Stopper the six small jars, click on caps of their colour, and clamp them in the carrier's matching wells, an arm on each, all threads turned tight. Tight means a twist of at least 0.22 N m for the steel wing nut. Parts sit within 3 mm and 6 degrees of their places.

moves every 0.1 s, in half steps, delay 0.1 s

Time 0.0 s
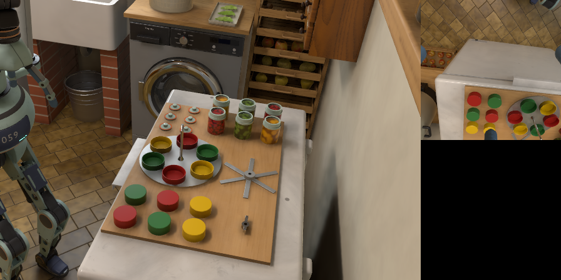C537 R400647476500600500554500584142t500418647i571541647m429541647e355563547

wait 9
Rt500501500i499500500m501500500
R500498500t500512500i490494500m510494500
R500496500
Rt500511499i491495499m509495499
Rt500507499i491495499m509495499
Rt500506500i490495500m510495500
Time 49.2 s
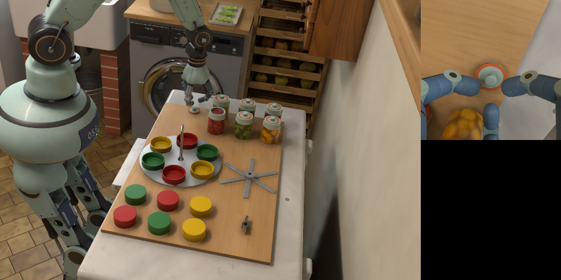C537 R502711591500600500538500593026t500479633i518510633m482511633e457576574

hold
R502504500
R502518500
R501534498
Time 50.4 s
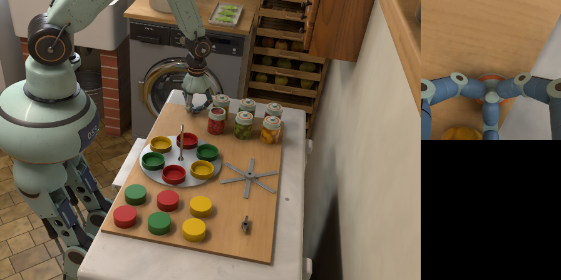C537 R502719591500600500538500593013t500486633i513507633m487507633e462581575

Rt500501499i497498498m504498498
Rt500502497i493496496m508496496
R500498500t500504496i490494493m511494494
R496480501t500505496i490495493
R494456499
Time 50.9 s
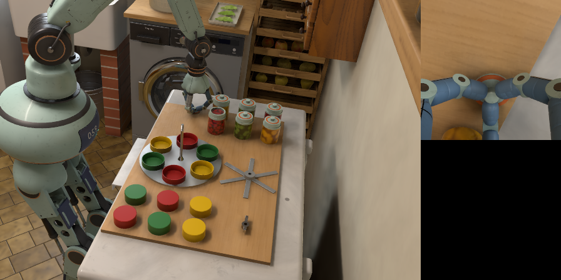C537 R502719591500600500538500593011t500487632i512506632m488506632e462581575

R496428491i490496494
R503414479
R521426458
R536448444
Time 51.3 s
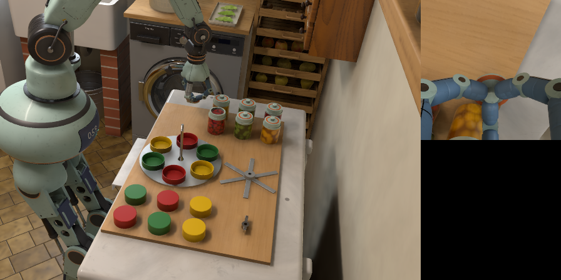C537 R502705589500600500538500593010t500488632i512506632m488506632e453572571

R542466443
R542476445
R548478435
R557476427
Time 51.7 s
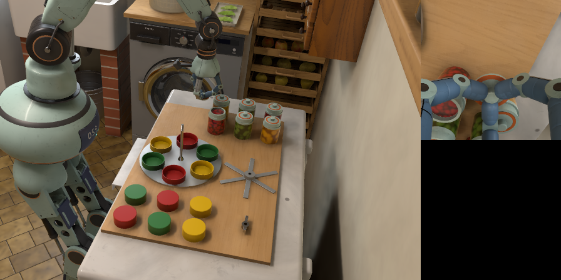C537 R510696577500600500538500593010t500488632i512506632m488506632e452570564

R551482437
R536492454
R519498477
hold
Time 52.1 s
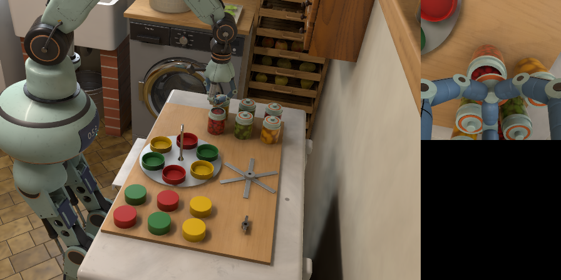C537 R521692563500600500538500593010t500488632i512506632m488506632e456572559

hold
hold
hold
R500516502
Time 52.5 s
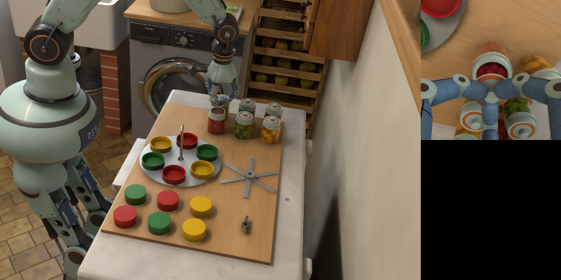C537 R522692563500600500538500593010t500488632i512506632m488506632e456573558

R500532502
R500534502
R500524500m510497494
R500516500
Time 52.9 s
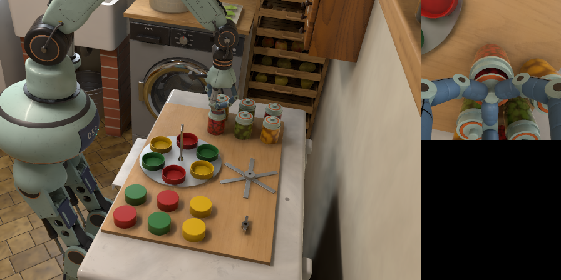C537 R522697563500600500538500593010t500488632i512506632m488506632e459575559

R500512500
R500510500
R500508500
R500504500
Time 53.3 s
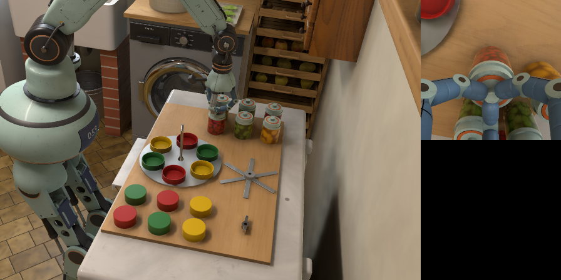C537 R522701563500600500538500593010t500488632i512506632m488506632e460576559

R500502500
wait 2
Rt500502499i495498497m505498497
R500500500t500501500i499500500m501500500
Rt500498500i502501500m498501500
Rt500496500i503502500m497502500
Rt500493500i505503500m495503500
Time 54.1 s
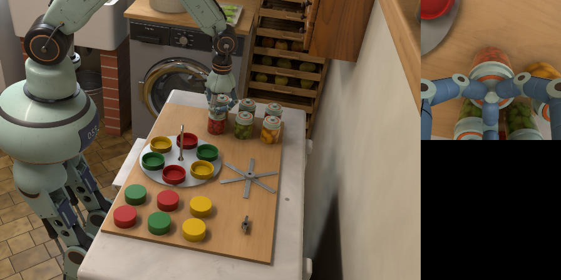C537 R522701563500600500538500593014t500486632i513507632m487507632e460577559

Rt500494500i505504500m495504500
Ri505504500m495504500
R500488500
R500468500t500499501i501501501m499500501
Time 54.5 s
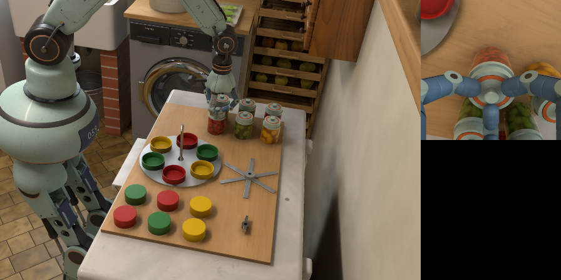C537 R522701563500600500538500593026t500480632i518511632m482511632e460577559

R500452500i499499501m501499501
R500448500
R500462500
R500484500
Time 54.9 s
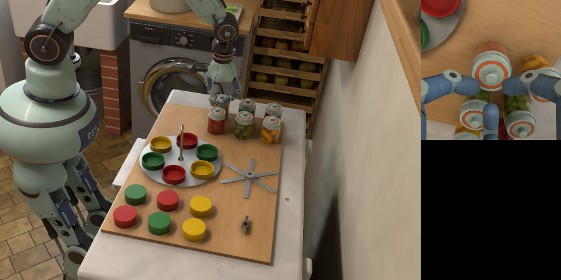C537 R522691563500600500538500593026t500479633i518510633m482511633e456572558

hold
R500500500
hold
Rt500498502i502501502m498501502
Rt500485510i513508510m487508510
Rt500466515i532519516m468519516
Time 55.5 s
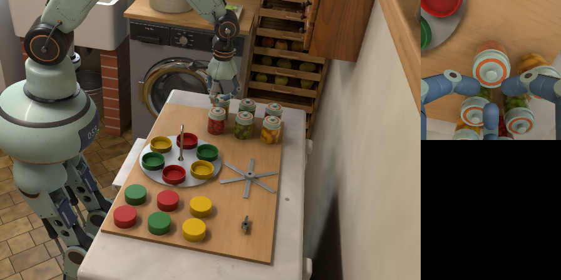C537 R522690563500600500538500593026t500479633i518510633m482511633e455572558

Rt500452513i546527512m454526512
Rt500458505i541523504m459523504
Rt500470498i525514497m475514497
Rt500486497m490506497
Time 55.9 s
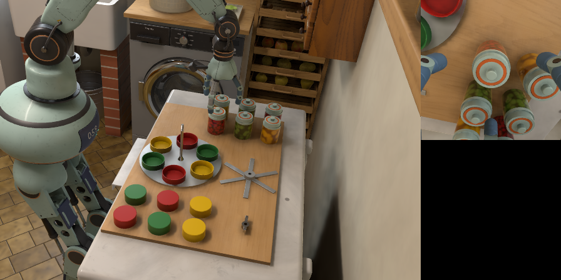C537 R522690563500600500538500593123t500432650i561535650m439535650e455572558

hold
hold
R496498482500504500500t500512500i490494500m510494500
R492496459500512500500t500513500i489494500
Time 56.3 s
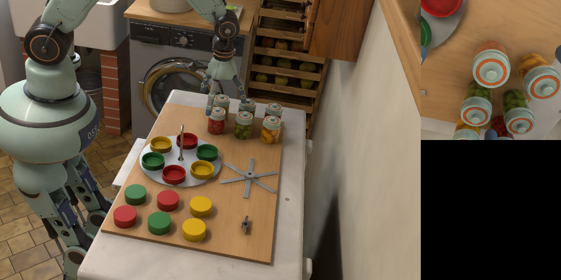C537 R522690563500600500538500593142t500418647i571541646m429541647e455572558

R486500431500520500500t500511500i490494500m509495500
R481508410500524500500t500507499i491495499m508495499
R481512402500526500500t500505500i490494500m509495500
R480512400500528500500t500505500i490494500m509495500
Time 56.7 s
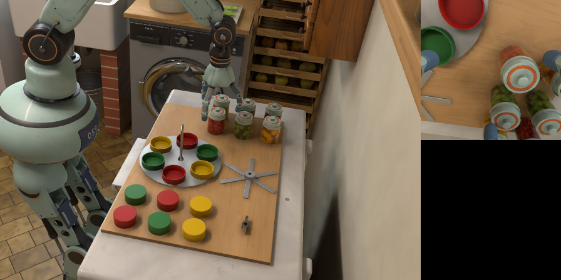C537 R519690549500600500550500587119t500432647i558533647m441534647e453570552

R479514402498528500500t500506500i489494500m510495500
R475516403498528500500t500507500i489494500m510495500
R471516404498528500500t500508500i490494500m510495500
R469514403498528500500t500508500i495497500m510494500
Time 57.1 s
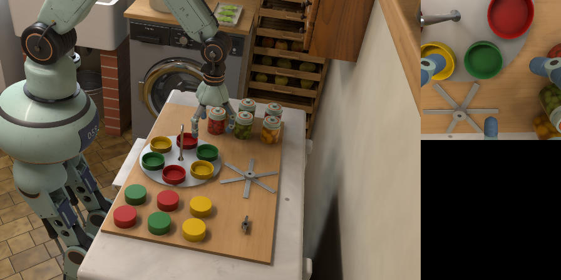C537 R514693528500600500567500574096t500440647i545526647m453528647e452571543

R465514404498528500500t500508500i496498500m504497500
R464516408500526500500t500508500i496498500m504497500
R460516409500528500500t500508500m503498500
R456514408498528500500t500501500
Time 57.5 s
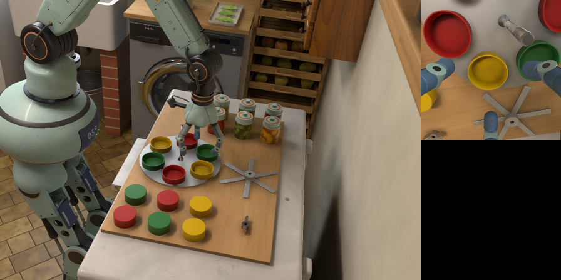C537 R507697507500600501581500558078t500450647i539523647m460523647e451573533

R452514411498528500500t500504499i492495499m509495498
R452516411498528500500t500502500i498499500m503499500
R453518413498528500500t500508499i493496499m507496499
R453522416498526500500t500503500i503502500m496502500
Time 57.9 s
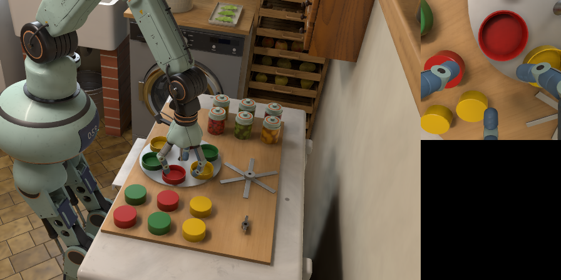C537 R496700487500600500592500540066t500455646i533519646m467519646e448575523

R464522437498516500500m496502500
R476520458
R489512480
hold
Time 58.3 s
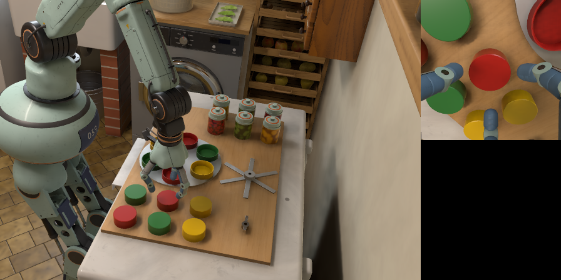C537 R489704473500600500596500528067t500458646i535521646m464521646e446578514

R500500500
hold
R500502502500502500500
R501516506
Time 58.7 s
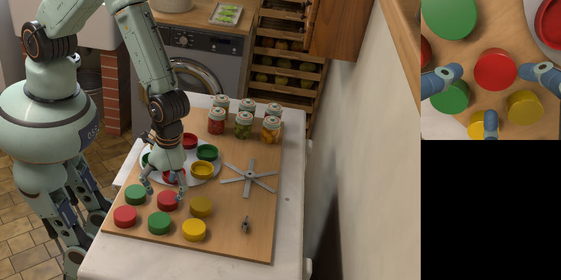C537 R488705472500600500596500528068t500458646i536521646m463521646e446578514

R504532507
R503538505
R500536502t500505500i496498500m504498500
R498530500
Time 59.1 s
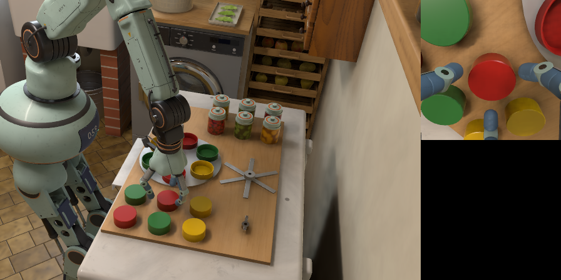C537 R489710473500600500596500527068t500458646i536521646m463521646e449581513

R500520500m504498500
R500510500t500505500i496498500m504498500
Rt500505500i496498500m504498500
R500500500i496498500m504498500
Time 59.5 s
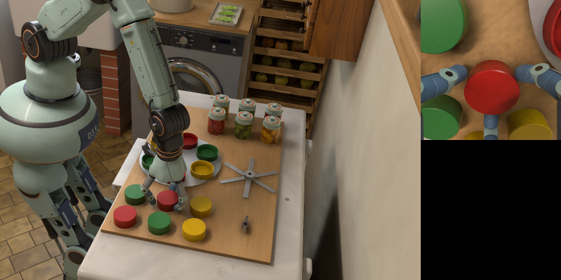C537 R489715473500600500596500527059t500463646i532519646m467519646e451584511

Rt500506498i493495498m508495498
Rt500520493i475485489m526485489
Rt500533484i460477475m540477475
Rt500537481i456475470m543475470
Ri457475470
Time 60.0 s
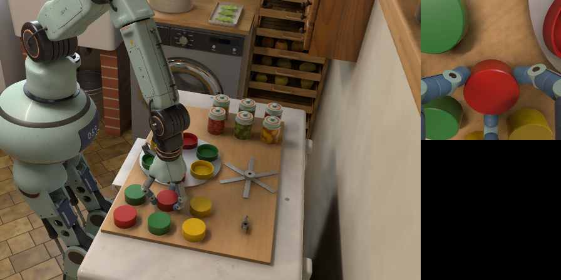C537 R489715473500600500596500527052t500467646i530517646m471517646e451584511

R500496502t500535482
R505480505
R511464514
R527452537
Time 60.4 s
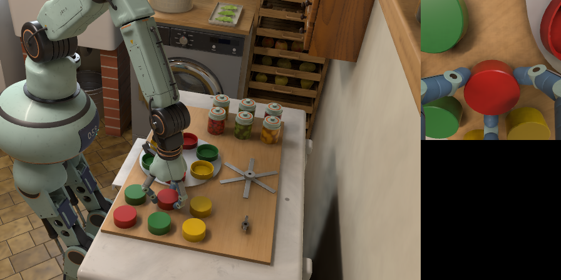C537 R489714473500600500596500527051t500468645i529518646m471517646e450583512

R543446562
R551448576
R553456584
R552462588
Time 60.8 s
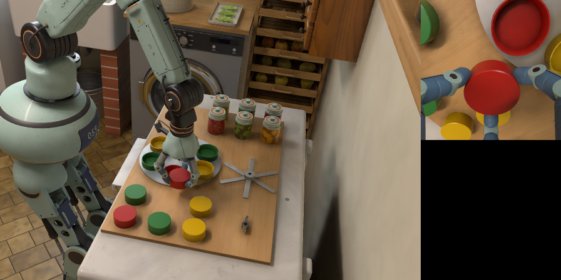C537 R497703485500600499596500527051t500468645i529518646m471517646e450576521

R550466589
R546468592
R543472593
R540476597
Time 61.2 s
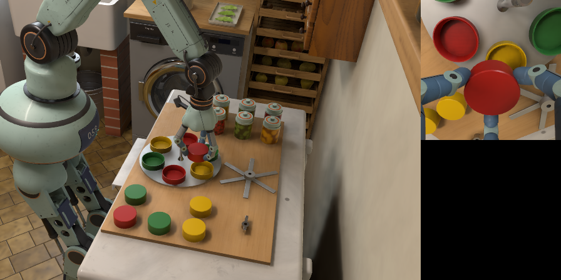C537 R508695505500600499596500527051t500468645i529518646m471517646e451573533

R534480601
R530484602
R526484603
R521482604
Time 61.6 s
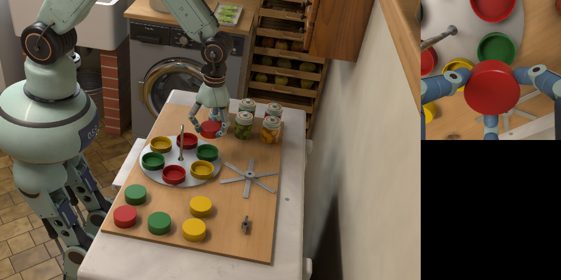C537 R516690527500600499596500527051t500468645i529518646m471517646e452571543

R517480605
R514482603
R514484602i458473470
R511490582
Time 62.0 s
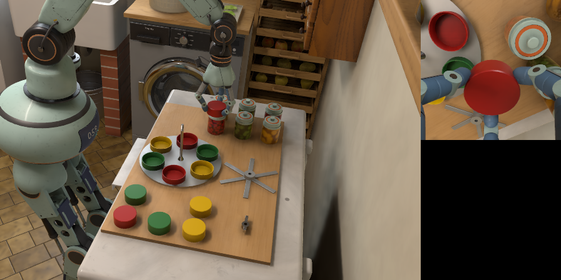C537 R520686549500600499596500527051t500468645i529518646m471517646e452569553

R505498556
R503500528
hold
R500500500
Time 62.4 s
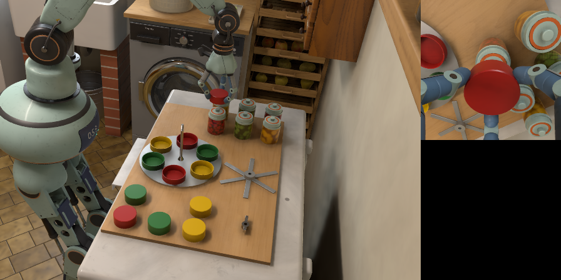C537 R521685563500600499596500527051t500468645i530518646m471517646e452570558

R500502500502500500500
R500500500
hold
hold
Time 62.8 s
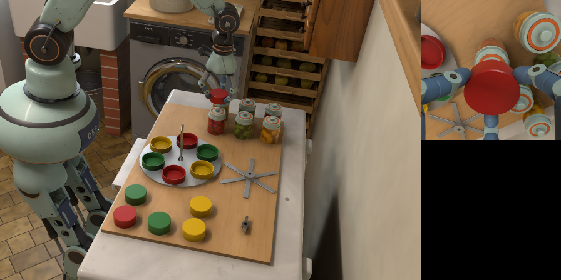C537 R521685563500600500596500527051t500468645i530518646m471517646e452570558

hold
R500526500
R502548500
R502546501
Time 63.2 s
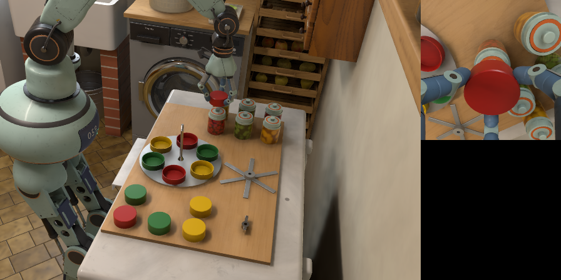C537 R521689563500600500596500527051t500468645i530518646m471517646e453570558

R500534500
R498526500
R500520500
R500512500
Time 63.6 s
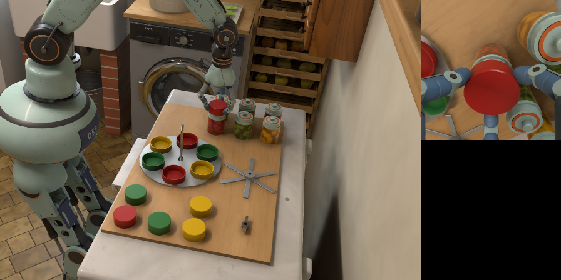C537 R521696563500600500596500527051t500468645i530518646m471517646e457574558

hold
R500500500
hold
hold
R500508500
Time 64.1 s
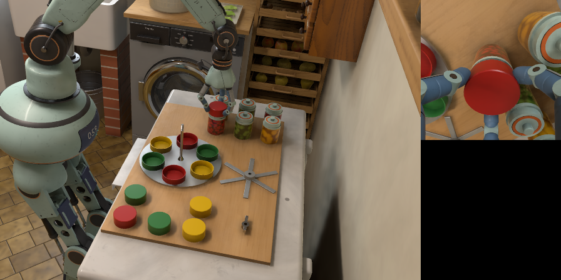C537 R521697563500600500596500527051t500468645i530518646m471517646e458575558

R500518500
R500524500
R500524500
R500526500i457475471
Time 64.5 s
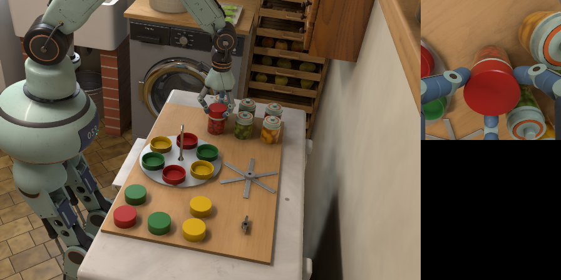C537 R521699563501600500596499527051t500468645i530518645m471517645e459575559

hold
hold
R500504500
R499486494499498502500
R493470471499496502500
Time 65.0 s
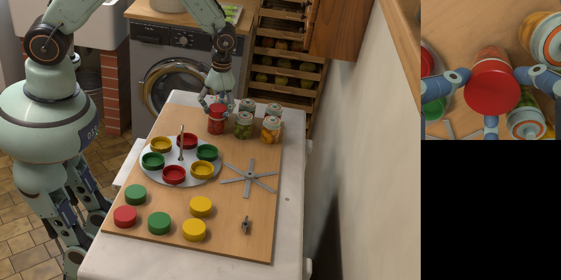C537 R521699563500600500596500527051t500468645i530518645m471517645e459576558

R484454442500494500500
R476452417500492500500
R473454406500490500500
R472460400500488500500
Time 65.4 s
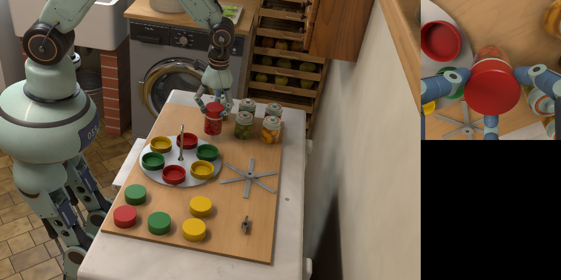C537 R518690549500600500595500532051t500468645i530518646m471517645e453571553

R469464396500488500500
R467472397498490500500
R465478395498490500500
R459486397498490500500
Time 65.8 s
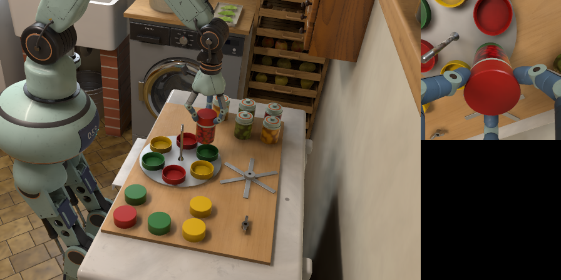C537 R511683526500600500592500540051t500468645i530518646m471517645e446566545

R450492401498490500500
R438498410498490500500
R429504424498490500500
R436508445498492500500
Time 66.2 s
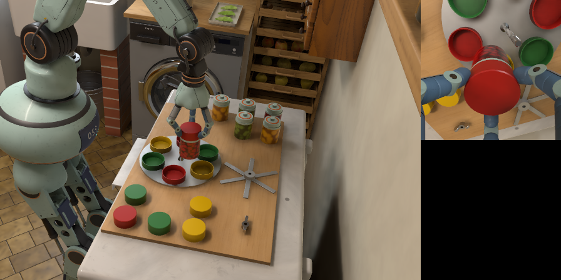C537 R499682505500600500588499547051t500468645i530518646m471517645e440564537

R452510464
R475508483
hold
hold
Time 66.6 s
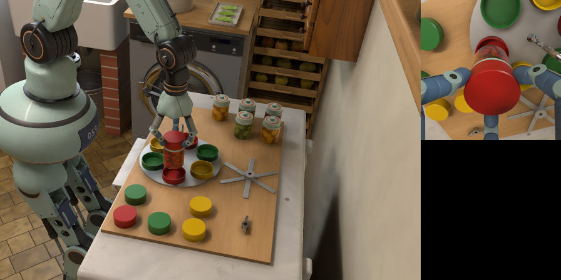C537 R490684499500600500587500550051t500468645i530518646m471517645e436563534

hold
R500498500
R502510500
R504532499
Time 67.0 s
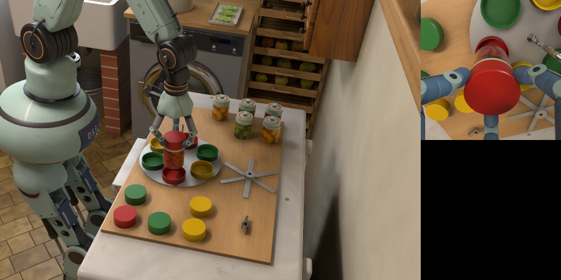C537 R490684499500600500587500550051t500468645i530518646m471517645e436563534

R504542499
R502534500
R500524500
R498520500
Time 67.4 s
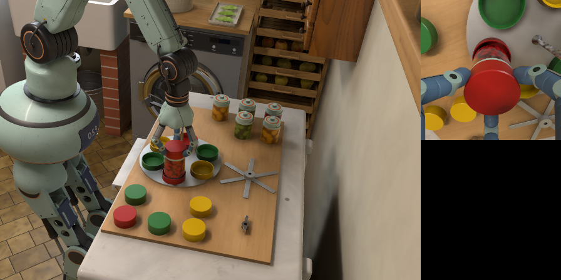C537 R491693499500600500587500550051t500468645i530518646m471517645e441566532

R498516500
R500512500
R500510500
R500508500
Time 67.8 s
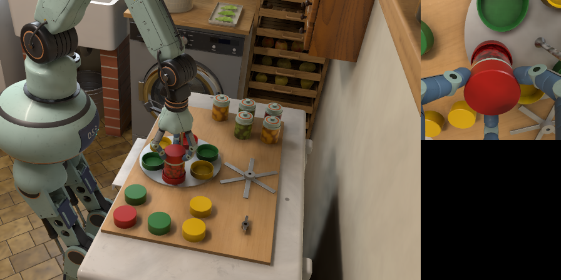C537 R491697499500600500587500550051t500468645i530518646m471517645e443568530

hold
R500502500
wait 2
Rt500519493i476485490m524487490
Rt500499500i499500500m501500500
Rt500498500i501501500m499501500
Rt500496500i503502500m497502500
Rt500494500i505503500m495503500
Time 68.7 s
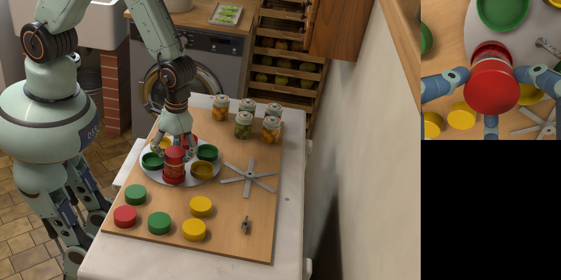C537 R491697499500600500587500550055t500465646i531519646m470518646e443568530

Rt500493501i506503501m494503501
Ri504502501
R500498500
R500484500
